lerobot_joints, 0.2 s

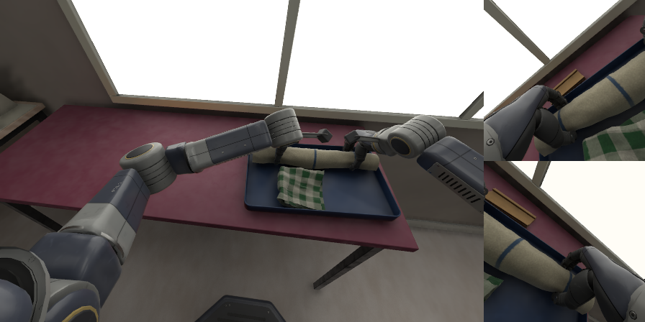R joints 60 81 -87 94 58 -60 37, 580 -282 821, 7 0 -100, 100 2 7, 43, tips 15 12 124, 24 69 126, 7 70 126, -10 43 56, -22 42 51. L joints 3 73 -73 78 30 -88 68, 574 -50 821, 7 0 -100, -100 -2 -7, 43, tips 15 -12 125, 24 -70 126, 7 -71 125, -10 -43 56, -22 -42 51. Torso joints 425. Base. Camera 113 8 1285, 66 8 -75, 12 -99 0
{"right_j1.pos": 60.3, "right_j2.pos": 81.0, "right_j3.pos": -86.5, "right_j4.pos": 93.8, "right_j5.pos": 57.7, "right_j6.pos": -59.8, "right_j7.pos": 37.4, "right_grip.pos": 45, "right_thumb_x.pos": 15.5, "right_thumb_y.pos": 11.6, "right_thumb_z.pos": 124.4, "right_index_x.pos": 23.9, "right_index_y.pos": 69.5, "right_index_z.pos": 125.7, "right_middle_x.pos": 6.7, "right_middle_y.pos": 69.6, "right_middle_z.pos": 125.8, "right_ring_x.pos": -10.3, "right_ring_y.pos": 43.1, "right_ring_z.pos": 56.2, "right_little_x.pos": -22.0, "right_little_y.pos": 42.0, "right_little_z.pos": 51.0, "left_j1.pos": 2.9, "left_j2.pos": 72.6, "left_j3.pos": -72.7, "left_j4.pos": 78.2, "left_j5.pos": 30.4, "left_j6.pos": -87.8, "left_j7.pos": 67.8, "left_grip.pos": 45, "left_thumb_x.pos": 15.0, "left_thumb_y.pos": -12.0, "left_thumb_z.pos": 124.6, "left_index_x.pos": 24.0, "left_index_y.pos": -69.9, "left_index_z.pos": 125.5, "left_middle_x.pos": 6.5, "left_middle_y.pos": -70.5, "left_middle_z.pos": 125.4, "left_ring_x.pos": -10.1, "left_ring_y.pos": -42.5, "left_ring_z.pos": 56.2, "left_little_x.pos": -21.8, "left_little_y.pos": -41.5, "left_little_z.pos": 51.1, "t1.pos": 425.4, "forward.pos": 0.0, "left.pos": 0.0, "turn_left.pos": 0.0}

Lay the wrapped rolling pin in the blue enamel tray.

{"right_j1.pos": 60.4, "right_j2.pos": 80.2, "right_j3.pos": -87.4, "right_j4.pos": 93.7, "right_j5.pos": 56.7, "right_j6.pos": -59.0, "right_j7.pos": 37.8, "right_grip.pos": 29, "right_thumb_x.pos": 16.5, "right_thumb_y.pos": 32.2, "right_thumb_z.pos": 121.6, "right_index_x.pos": 22.8, "right_index_y.pos": 59.4, "right_index_z.pos": 123.5, "right_middle_x.pos": 5.7, "right_middle_y.pos": 60.0, "right_middle_z.pos": 122.5, "right_ring_x.pos": -10.7, "right_ring_y.pos": 42.6, "right_ring_z.pos": 55.8, "right_little_x.pos": -21.7, "right_little_y.pos": 41.9, "right_little_z.pos": 50.9, "left_j1.pos": 3.2, "left_j2.pos": 71.7, "left_j3.pos": -73.3, "left_j4.pos": 78.3, "left_j5.pos": 29.8, "left_j6.pos": -86.9, "left_j7.pos": 68.1, "left_grip.pos": 29, "left_thumb_x.pos": 16.1, "left_thumb_y.pos": -33.1, "left_thumb_z.pos": 121.8, "left_index_x.pos": 22.6, "left_index_y.pos": -59.8, "left_index_z.pos": 123.6, "left_middle_x.pos": 6.1, "left_middle_y.pos": -60.9, "left_middle_z.pos": 122.4, "left_ring_x.pos": -10.2, "left_ring_y.pos": -42.8, "left_ring_z.pos": 56.0, "left_little_x.pos": -20.8, "left_little_y.pos": -40.6, "left_little_z.pos": 51.8, "t1.pos": 425.5, "forward.pos": 0.1, "left.pos": -0.1, "turn_left.pos": 0.0}
